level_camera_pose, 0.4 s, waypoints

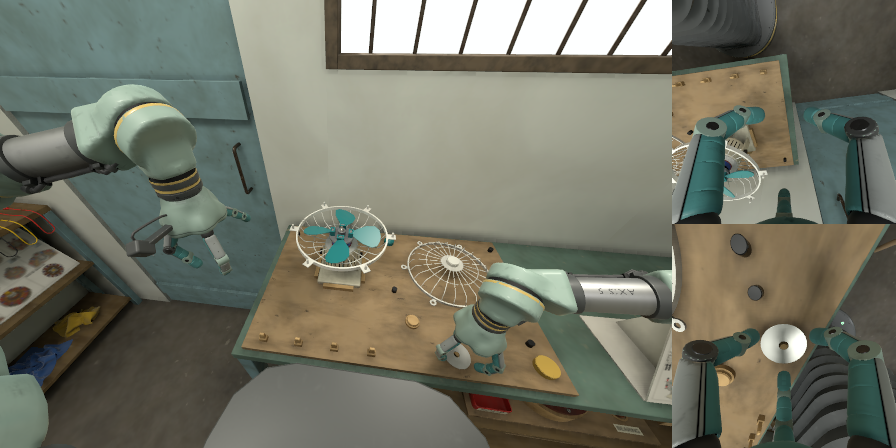R 281 546 204, 0 100 0, -29 0 -96, 65, tips 0 -40 146, 36 21 147, -36 21 147. L -229 325 286, 0 100 0, -97 0 -26, 102, tips 0 34 146, 29 -17 146, -95 -55 130. Base. Camera 594, 0 64 77, 100 0 0
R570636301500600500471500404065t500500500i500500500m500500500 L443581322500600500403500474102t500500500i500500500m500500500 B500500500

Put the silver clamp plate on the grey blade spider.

R570638301500600500470500404035t500513500i489493500m513493500 Li499500500
